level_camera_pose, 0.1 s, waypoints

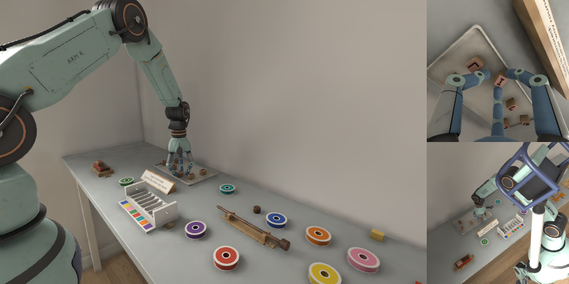R -140 343 816, 0 100 -1, -93 0 37, 34, tips 0 -24 146, 22 13 146, -21 13 147. Base. Camera 372, 0 26 97, 100 2 0
R465586454500600499407500537034t500500500i500500500m500500500 B500500500

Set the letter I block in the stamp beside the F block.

R465586454500600499407500537024t500506500i496497500m504497500 B499500500
